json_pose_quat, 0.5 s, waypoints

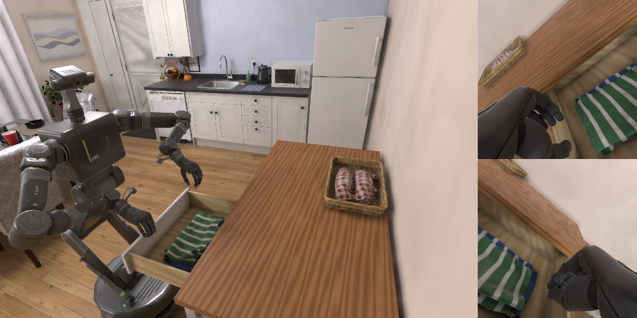R 409 -145 888, 38 -1 -93, 93 -2 38, 0, tips 15 42 125, 21 52 126, 4 50 125, -12 51 122, -27 53 109. L 440 158 943, 7 0 -100, -100 2 -7, 31, tips 15 -24 124, 21 -69 126, 4 -70 125, -13 -70 122, -28 -72 109. Base. Camera 1111 -766 1674, -35 81 -48, 93 37 -6
{"right": {"position": [0.409, -0.145, 0.888], "rotation": [0.137, 0.700, 0.688, 0.135], "gripper": 0.000, "thumb": [0.015, 0.042, 0.125], "index": [0.021, 0.052, 0.126], "middle": [0.004, 0.050, 0.125], "ring": [-0.012, 0.051, 0.122], "little": [-0.027, 0.053, 0.109]}, "left": {"position": [0.440, 0.158, 0.943], "rotation": [0.023, -0.699, 0.714, -0.025], "gripper": 0.031, "thumb": [0.015, -0.024, 0.124], "index": [0.021, -0.069, 0.126], "middle": [0.004, -0.070, 0.125], "ring": [-0.013, -0.070, 0.122], "little": [-0.028, -0.072, 0.109]}, "base": [0.000, 0.000, 0.000]}

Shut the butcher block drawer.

{"right": {"position": [0.290, -0.156, 0.873], "rotation": [0.223, 0.677, 0.666, 0.220], "thumb": [0.015, 0.046, 0.124], "index": [0.021, 0.049, 0.125], "middle": [0.004, 0.049, 0.125]}}
